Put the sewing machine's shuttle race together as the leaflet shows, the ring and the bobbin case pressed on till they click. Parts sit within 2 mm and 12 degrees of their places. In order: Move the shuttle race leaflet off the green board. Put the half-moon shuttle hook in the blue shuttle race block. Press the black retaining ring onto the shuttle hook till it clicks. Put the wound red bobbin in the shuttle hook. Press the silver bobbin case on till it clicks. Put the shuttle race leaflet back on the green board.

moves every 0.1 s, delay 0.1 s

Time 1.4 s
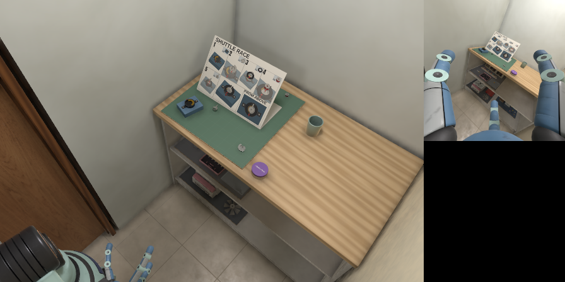C554 R450743326522507597596514477142t500418647i571541647m429541647e414662299

hold
B502500500
B508499499
B517499497
B525499495
B533498494
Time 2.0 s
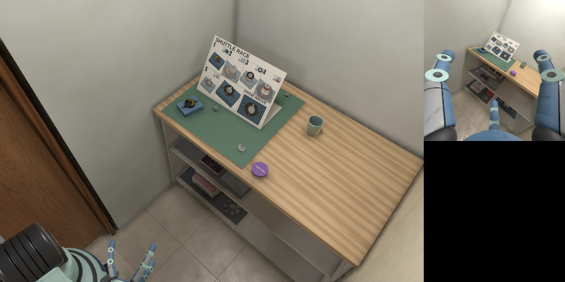C554 R454743330523507597596514476142t500418647i571541647m429541647e417662304

B540497493
B547497492
B553496491
B559496491
B563496490
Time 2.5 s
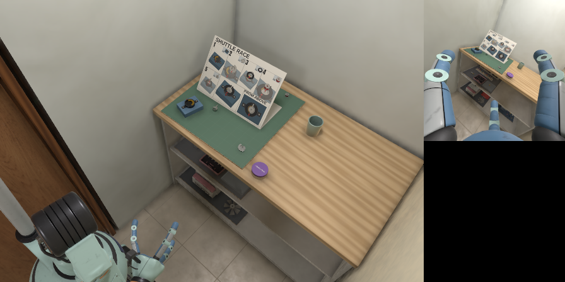C554 R468743346526507596595514474142t500418647i571541647m429541647e429662319

B565495489
B568495488
B569495488
B570495488
B569495488
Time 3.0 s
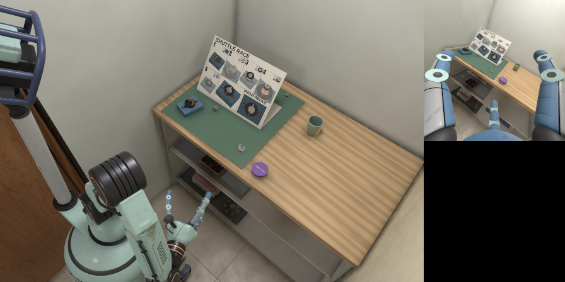C554 R492743371530507595594514470142t500418647i571541647m429541647e452662345

B569495488
B567495489
B563495490
B558496490
B554496491
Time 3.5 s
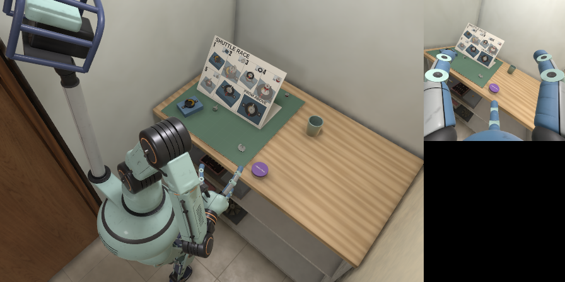C554 R517743394534507594593514466142t500418647i571541647m429541647e476662370

B548497492
B542497493
B534498494
B527498495
B517499497
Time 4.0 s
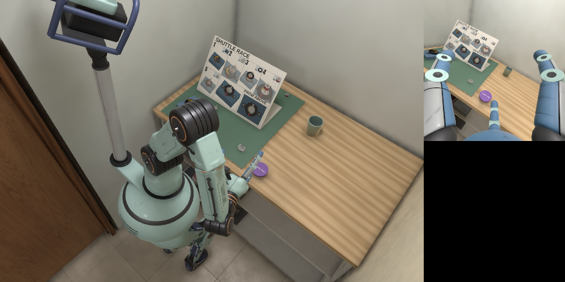C554 R534743409536507593592514463142t500418647i571541647m429541647e493662387

B509499499
hold
hold
hold
hold
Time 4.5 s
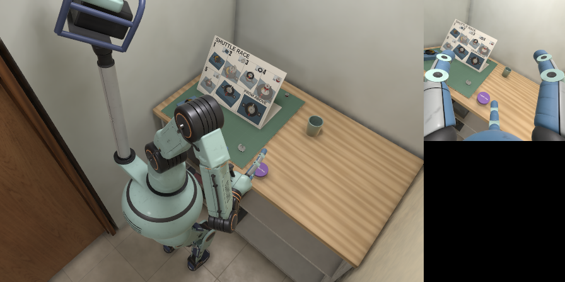C554 R536743410536507593592514463142t500418647i571541647m429541647e496662390

hold
hold
hold
R500495505496499498500t500504500i496498500m504498500
R501490511492498497500t500512500i490494500m510494500
R502488523486496498500i490494500m510494500
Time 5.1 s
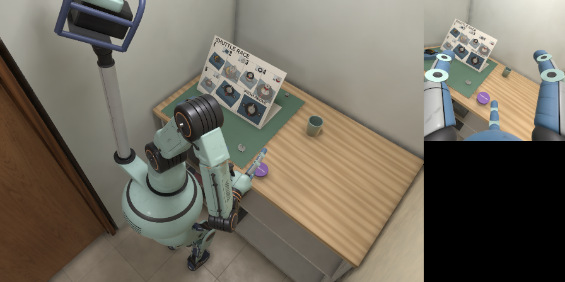C554 R536742411536509593592513463142t500419647i570540647m430540647e495661392

R503489534480494500500t500510499i491495499m509495499
R504489546476491501500t500506500i491495500m509495500
R504489553476490501500t500505500i490495500m510495500
R505490558477489500500t500505500i490494500m510494500
R505492560480489498500t500507500i490494500m510494500
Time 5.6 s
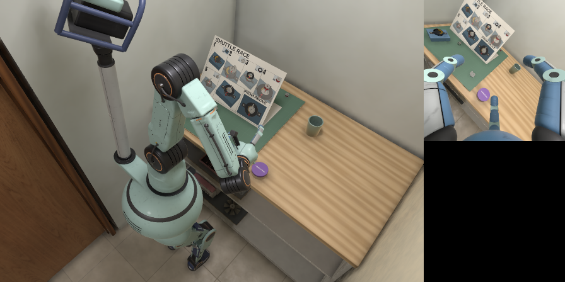C554 R538737434522546586597500476108t500435647i552530647m448530647e472652426

R505494560485489497500t500508500i490494500m510494500
R506495560489490496500t500508500i490494500m510494500
R506496560493491494500t500508500i490494500m510494500
R505496561496491491500t500509500i490494500m510494500
R505497561498491490500t500509500i489494500m511494500
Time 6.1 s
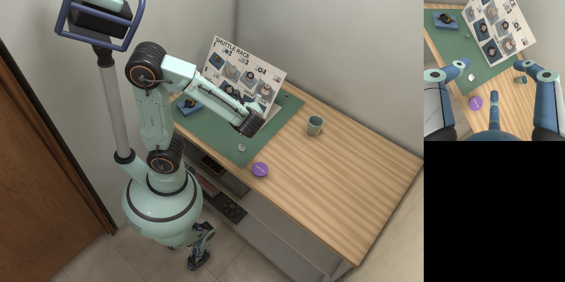C554 R541735464510564576599490495080t500446647i539522647m461522647e460651427

R505498562499491490500t500511500i489494500m511494500
R505499561500492490500t500512500i495497500m505497500
R505500562500492489500t500512500i495497500m505497500
R505500563499491489500t500512500
R506500561497491490500t500502499i495497499m505497499
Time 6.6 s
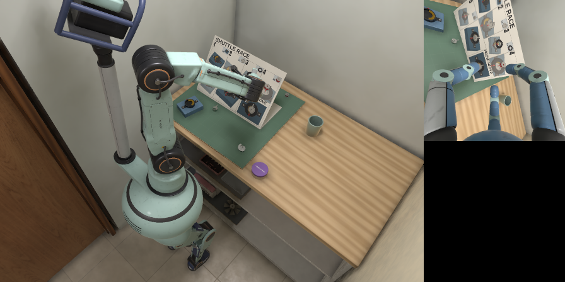C554 R544734501510565575594470514048t500465647i526515647m474515647e469651425

R506500561493491491500t500503499i493496498m507496498
R505501561489491491500i498499499m502499499
R505501559485491492500t500506499i496498498m504498498
R505501556481491493500
R505502554478491494500t500499501i502501501m498501501
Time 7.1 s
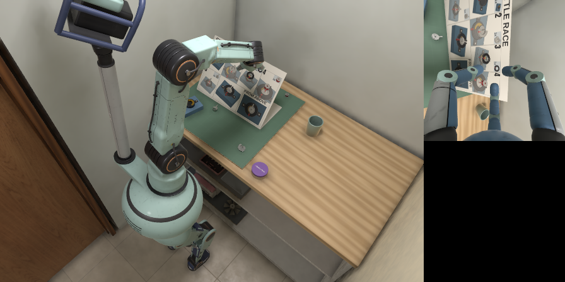C554 R547734530509576564586462534036t500470646i521512645m479512645e481654436

R505502553475490494500t500501500i499499500m501499500
R505503548475490495500t500500501i505502502m495502502
R505504543476491496500
R504504533480492498500
R502504525484492499500
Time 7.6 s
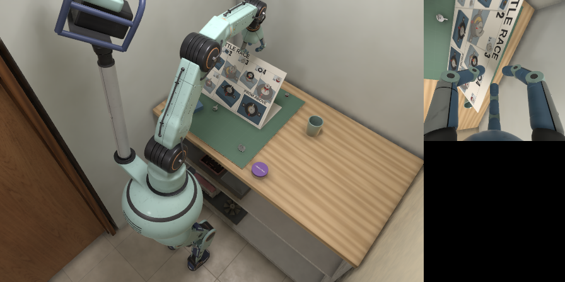C554 R549736556507596526574477564037t500472646i523513646m477513646e496671467

R501504515489493499500
R501505508493495499500
R501503503497497500500
hold
R500500500500499500500
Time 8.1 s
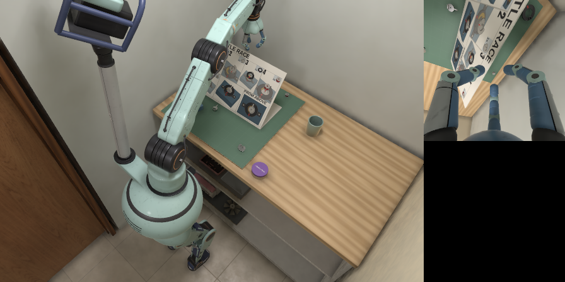C554 R550738563507599508566490574040t500472647i524513647m476513647e502689484

hold
R500500501
hold
hold
R500507499
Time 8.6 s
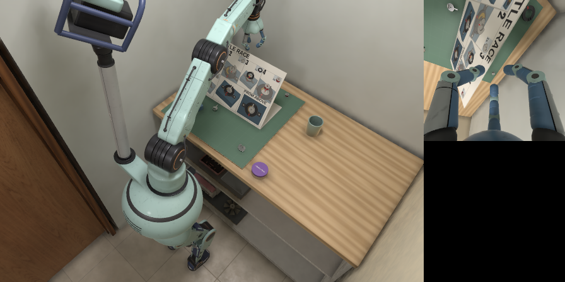C554 R550738563507599508565490575040t500472647i524513647m476513647e502690484

R500515499
R500522500
R500526499
R497525497
R495520494
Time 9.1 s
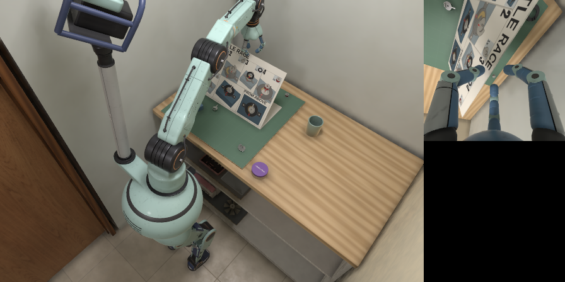C554 R550747563507599508566490575040t500472647i524513647m476513647e502688483

R495516494500499500500
R495511494
R494504493499500501500
R492496491497500503500
R489492487495500504500
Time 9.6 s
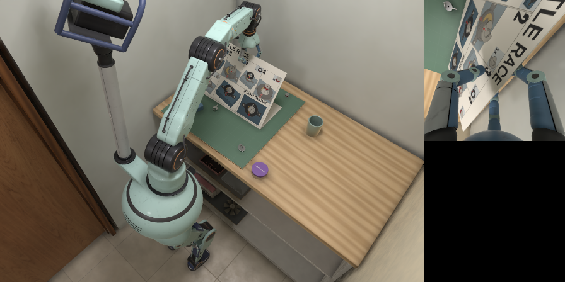C554 R546754559506600507565491575040t500472647i524514647m476514647e500683479

R487491484494500505500
R485491483494500506500
R484491482493500506500
R485492482493500506500
R488494485494500505500
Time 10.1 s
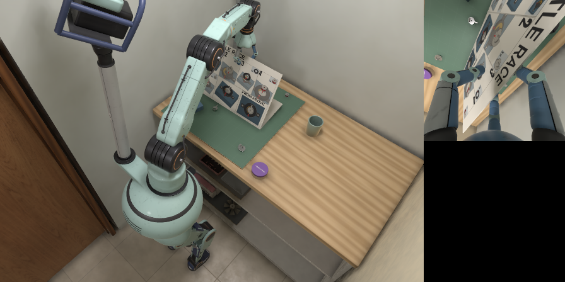C554 R539750551497600497565504576040t500472647i524514647m476514647e498680477

R493496491496500503500
hold
hold
hold
Rt500505500i495498500m505498500
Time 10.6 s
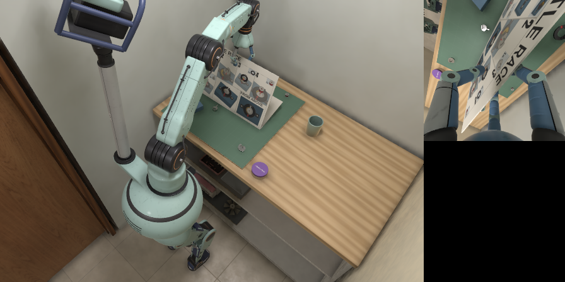C554 R536748547492599491565512575040t500472647i525514647m475514647e498679477

hold
Rt500505500i495497500m505497500
Rt500505500i495497500m505497500
Rt500505500i495497500m505497500
Rt500505500i495497499m505497499
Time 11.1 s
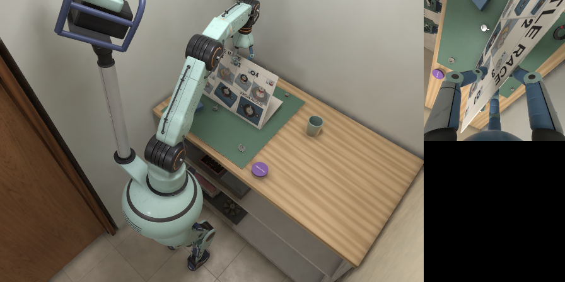C554 R536748547492599491565512575029t500478647i519512647m481512647e498680477

Rt500505500i495496499m505496499
Rt500505500i495497500m505497500
Rt500505500i496497500m504497500
Rt500505500i495497500m504497500
Rt500505500i495497500m505497500
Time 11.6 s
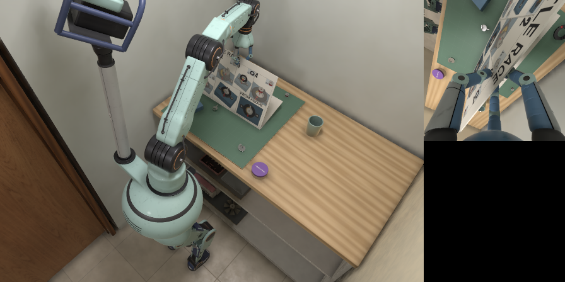C554 R536748547492599491565512575013t500486647i513508647m487508647e498680477

Rt500505500i495497500m505497500
Rt500501500i495496499m505497499
Rt500499500i494496499m506496499
Rt500505498i494496497m505496497
Rt500511495i490493493m510493493
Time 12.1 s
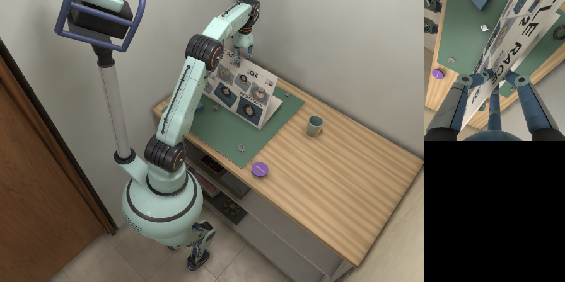C554 R536748547492599491565512575003t500489647i507505648m493505648e498680477

Rt500515492i485490488m515490488
Rt500514492i484490488m516490488
R500497500i485490489m515490489
R500492500
R501486498
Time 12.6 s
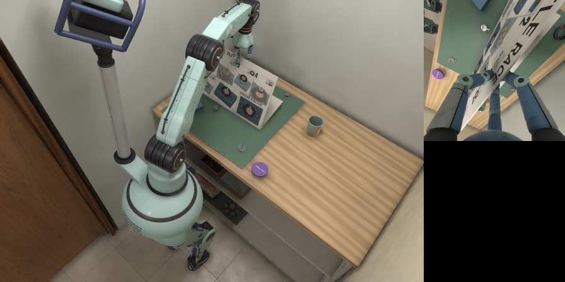C554 R536748547492599491565512575000t500491647i506505646m494505646e498680477

R503481495500501500500
R509481488
R516486478499502500500
R523490469
R527492464500502500500
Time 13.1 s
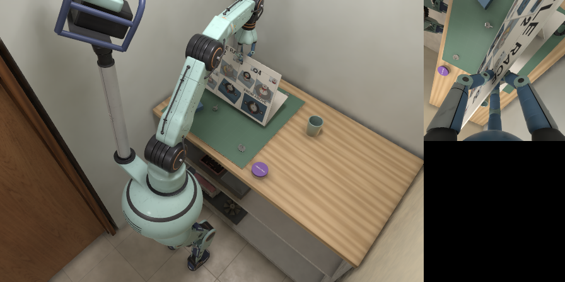C554 R540740541492599491566512574000t500491647i506505646m494505646e499677473

R530493459500502500500
R532495456500502500500
R534496454500502500500
R535496453499502500500
R535497452499502500500
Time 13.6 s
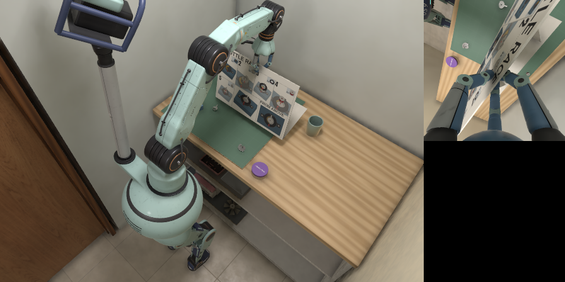C554 R556737519491599492569512572000t500491647i506505646m494505646e502670460

R534498453499502500500
R534499453500502499500
R535499453500502499500
R535500453499502500500
R534501454499502500500
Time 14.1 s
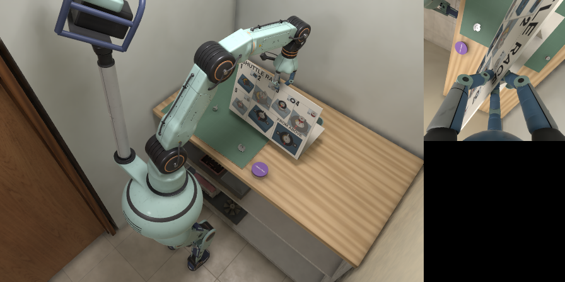C554 R575736493491599492572512569000t500491647i506505646m494505646e507668450

R535501454
R535501453499502499500
R534503454499502500500
R534504454500502500500
R533505455500502499500
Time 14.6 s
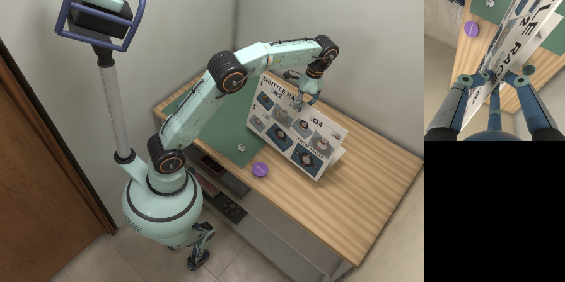C554 R595738464490599492574513566000t500491647i506505646m494505646e520674441

R530505459499502499500
R525506465499502500500
R522507470500502500500
R520508474
R516510479499501499500
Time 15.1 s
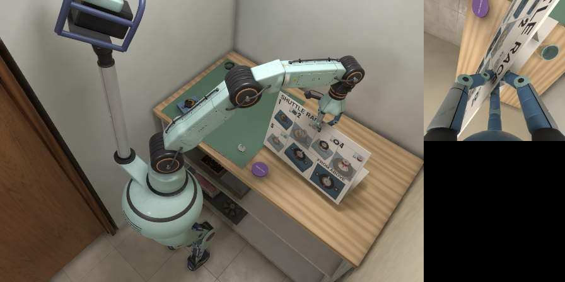C554 R610741444490599493577513563000t500491647i506505646m494505646e531682434

R511512485499501499500
R505514494500501500500
R501513499
R500511500
R499506500
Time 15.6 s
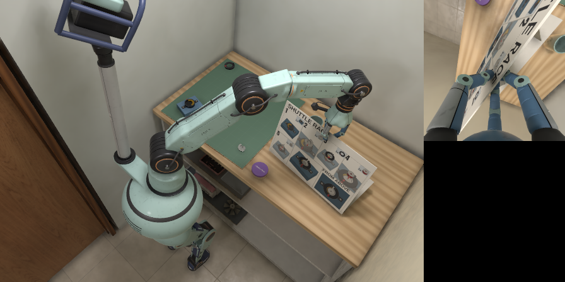C554 R614748439490599492577513562000t500491647i506505646m494505646e534684433

hold
hold
hold
R502500501t500507496i492495495m508495495
R504501503500500499500t500499500i499500500m501500500
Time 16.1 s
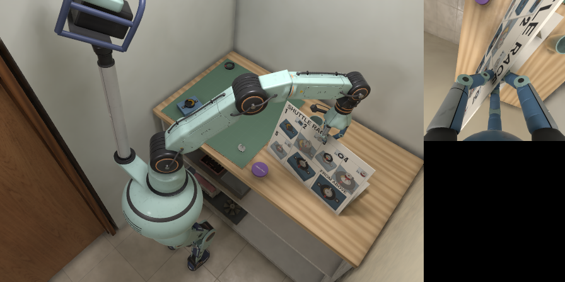C554 R614750439490599492577513562000t500491647i506505646m494505646e534684433

R508503507502500498500t500498500i502501500m498501500
R513505511503500496500t500496500i504502500m496502500
R517508514505500494500t500490500i509504500m491504500
R519509516506500493500t500480499i519509499m481509499
R519509516506500493500t500485499i519509499m480509499
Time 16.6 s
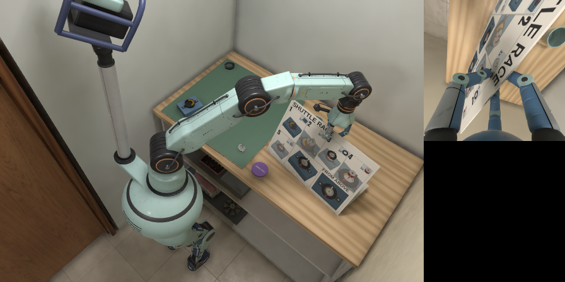C554 R621753444497600498578504562015t500483647i512509647m488509646e536687434

R518510515506500493500t500492500i516507499m482508499
R516509513505500493500i505502500m488505499
R513506510504500495500i500499501m493502500
R509497507502500497500i497498501m500499501
R505486505501500498500m506497501
